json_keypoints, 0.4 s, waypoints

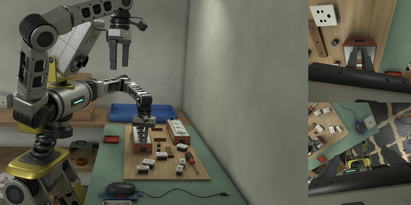R 323 -110 1291, 0 0 -100, 0 -100 0, 110. L 319 293 880, 0 0 -100, -100 -10 0, 13. Base. Camera 660 -1086 1390, -20 95 -22, 97 22 5
{"right": {"points": [323.4, -110.2, 1411.4, 323.4, -45.2, 1291.4, 323.3, -175.2, 1291.4]}, "left": {"points": [319.2, 292.5, 1000.5, 302.2, 291.1, 880.5, 335.4, 294.4, 880.4]}, "base": [0.0, 0.0, 0.000]}

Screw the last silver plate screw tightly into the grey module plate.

{"right": {"points": [323.2, -110.1, 1411.4, 323.3, -45.1, 1291.3, 323.2, -175.1, 1291.4]}, "left": {"points": [319.0, 292.7, 1000.5, 309.3, 288.6, 880.5, 328.0, 296.6, 880.5]}}
